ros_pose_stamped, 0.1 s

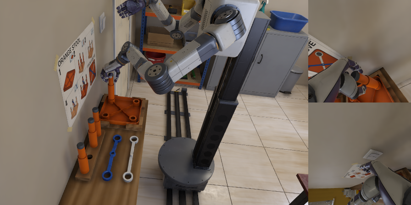R 505 -66 544, -3 99 14, 90 8 -43, 96, tips 15 -12 123, 21 106 124, 4 106 125, -13 107 122, -28 104 102. L 576 74 176, 0 0 -100, -100 -5 0, 35, tips 15 -22 124, 24 -71 125, 6 -72 125, -10 -40 64, -22 -39 58. Base. Camera 347 1073 839, -2 -78 -62, -99 -5 10
right_pose: {position: {x: 0.5054, y: -0.0657, z: 0.5442}, orientation: {x: -0.552, y: -0.356, z: -0.393, w: 0.644}}
right_gripper: {position: 0.0960}
right_thumb: {thumb_x: 0.0149, thumb_y: -0.0120, thumb_z: 0.1231}
right_index: {index_x: 0.0211, index_y: 0.1056, index_z: 0.1242}
right_middle: {middle_x: 0.0039, middle_y: 0.1063, middle_z: 0.1253}
right_ring: {ring_x: -0.0126, ring_y: 0.1067, ring_z: 0.1216}
right_little: {little_x: -0.0281, little_y: 0.1044, little_z: 0.1022}
left_pose: {position: {x: 0.5758, y: 0.0744, z: 0.1757}, orientation: {x: 0.725, y: -0.688, z: 0.000, w: 0.002}}
left_gripper: {position: 0.0345}
left_thumb: {thumb_x: 0.0146, thumb_y: -0.0218, thumb_z: 0.1237}
left_index: {index_x: 0.0238, index_y: -0.0712, index_z: 0.1252}
left_middle: {middle_x: 0.0062, middle_y: -0.0715, middle_z: 0.1248}
left_ring: {ring_x: -0.0102, ring_y: -0.0399, ring_z: 0.0641}
left_little: {little_x: -0.0215, little_y: -0.0393, little_z: 0.0576}
base: {forward: 0.0000, left: 0.0000, turn_left: 0.000}

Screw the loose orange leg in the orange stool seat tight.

right_pose: {position: {x: 0.5057, y: -0.0660, z: 0.5440}, orientation: {x: -0.551, y: -0.356, z: -0.393, w: 0.644}}
left_pose: {position: {x: 0.5761, y: 0.0736, z: 0.1758}, orientation: {x: 0.875, y: -0.485, z: -0.003, w: 0.000}}
left_gripper: {position: 0.0350}
left_thumb: {thumb_x: 0.0147, thumb_y: -0.0217, thumb_z: 0.1238}
left_index: {index_x: 0.0237, index_y: -0.0710, index_z: 0.1252}
left_middle: {middle_x: 0.0062, middle_y: -0.0714, middle_z: 0.1248}
left_ring: {ring_x: -0.0103, ring_y: -0.0398, ring_z: 0.0658}
left_little: {little_x: -0.0215, little_y: -0.0393, little_z: 0.0596}
